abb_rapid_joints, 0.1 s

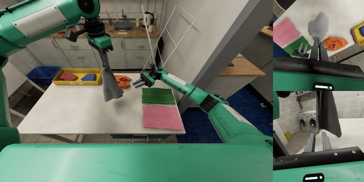R joints 54 27 -66 77 -32 79 -91, 540 6 1062, -55 84 0, 84 55 -1, 20. L joints 104 39 -80 110 107 -104 -151, 504 146 1260, -1 0 -100, 71 70 0, 4. Torso joints 733. Base. Head 0 52. Camera 132 0 1517, 62 0 -79, 0 -100 0
T_ROB_R: MoveAbsJ [54.1,26.6,-65.5,77.2,-32.4,79.1,-91.1], vmax, fine, tool0;
T_ROB_R: g_MoveTo 19.5;
T_ROB_L: MoveAbsJ [104.1,38.7,-79.5,109.9,107.4,-104.1,-150.9], vmax, fine, tool0;
T_ROB_L: g_MoveTo 4.3;
Set_torso [732.6];
Set_base [0.0,0.0,0.0];
Set_head [-0.1,51.6];

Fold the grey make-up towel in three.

T_ROB_L: MoveAbsJ [104.1,38.7,-79.5,109.9,107.4,-104.1,-151.0], vmax, fine, tool0;
T_ROB_L: g_MoveTo 0.0;
Set_base [0.0,-0.2,0.0];
Set_head [0.0,51.6];
